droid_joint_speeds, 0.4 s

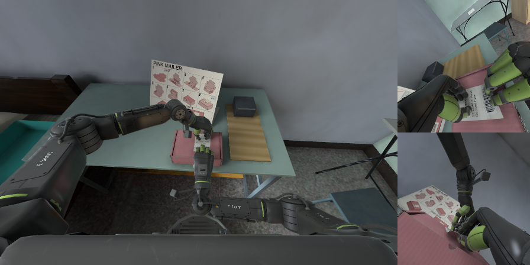R joints 23 18 -88 99 -73 -88 97, 415 -5 880, 86 -4 -51, 51 -1 86, 0, tips 15 39 124, 21 51 125, 5 51 123, -12 49 121, -27 49 109. L joints 69 23 -88 82 82 -46 -19, 493 -19 872, 1 1 -100, -27 96 1, 19, tips 15 -29 125, 21 -63 126, 4 -64 125, -12 -65 122, -28 -67 109. Torso joints 472. Base. Head 0 53. Camera 95 1 1433, 61 0 -79, 0 -100 0

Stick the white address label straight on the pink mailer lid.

[0.00, 0.00, 0.01, 0.02, 0.01, 0.00, -0.02, 1.00, -0.002, -0.026, 0.006, 0.002, 0.021, 0.007, 0.000, 0.009, 0.002, -0.003, 0.013, 0.002, 0.000, 0.006, 0.000, 0.00, 0.00, 0.00, 0.00, 0.00, 0.00, 0.00, 0.78, 0.000, 0.000, 0.000, -0.001, -0.005, -0.002, 0.003, 0.000, -0.001, 0.000, 0.000, 0.000, 0.000, 0.000, 0.000, 0.000, 0.000, 0.000, 0.000, 0.00, 0.00]
